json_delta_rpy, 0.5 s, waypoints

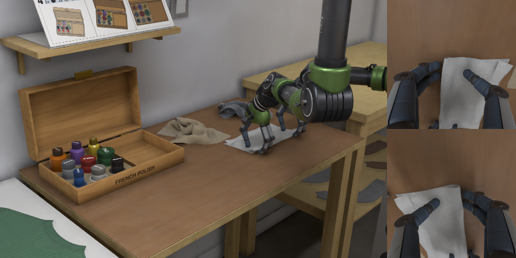R 441 -134 837, 1 0 -100, -100 -3 -1, 43, tips 0 -31 145, 12 30 146, -12 29 146. L 421 67 837, 1 -1 -100, 99 10 1, 44, tips 0 31 145, 12 -30 147, -12 -30 147. Base. Camera -589 1193 1527, 70 -60 -39, -64 -77 1

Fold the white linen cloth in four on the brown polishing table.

{"right": {"position": {"x": 0.3, "y": 0.7, "z": -2.0}, "rotation": {"roll": 0.0, "pitch": 0.0, "yaw": -0.1}, "grip": 0.10, "thumb": {"thumb_x": 0.0, "thumb_y": 17.3, "thumb_z": -4.5}, "index": {"index_x": 0.0, "index_y": -13.2, "index_z": -2.5}, "middle": {"middle_x": 0.0, "middle_y": -13.0, "middle_z": -2.5}}, "left": {"position": {"x": 0.0, "y": 0.0, "z": -2.0}, "rotation": {"roll": 0.0, "pitch": 0.2, "yaw": 0.0}, "grip": 0.08, "thumb": {"thumb_x": 0.0, "thumb_y": -18.6, "thumb_z": -5.2}, "index": {"index_x": 0.0, "index_y": 14.4, "index_z": -3.2}, "middle": {"middle_x": 0.0, "middle_y": 14.5, "middle_z": -3.2}}, "base": {"forward": 0.0, "left": -0.2, "turn_left": 0.0}}
